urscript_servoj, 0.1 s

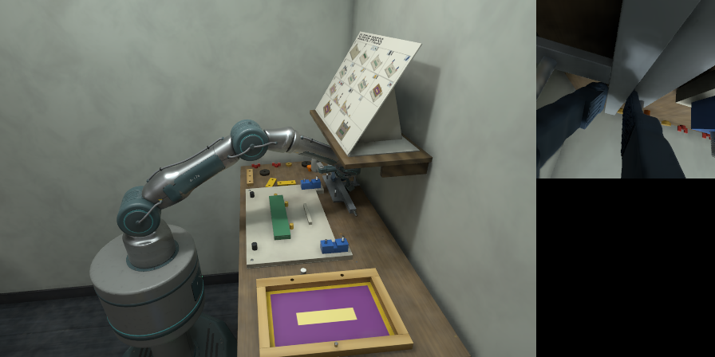R joints -9 57 60 55 66 -106, 740 307 837, 0 76 -65, -100 0 0, 23. Torso joints 23. Base. Camera 404 -855 1491, 4 88 -48, 100 -7 -6
servoj([-0.1651, 0.9961, 1.0452, 0.9686, 1.1471, -1.8541])
rq_move(189)
set_torso([0.023])
set_base([0.000, 0.000, 0.0000])

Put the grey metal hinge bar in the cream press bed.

servoj([-0.1654, 0.9842, 1.0385, 0.9505, 1.1565, -1.8316])
rq_move(223)
set_base([0.000, 0.000, -0.0001])
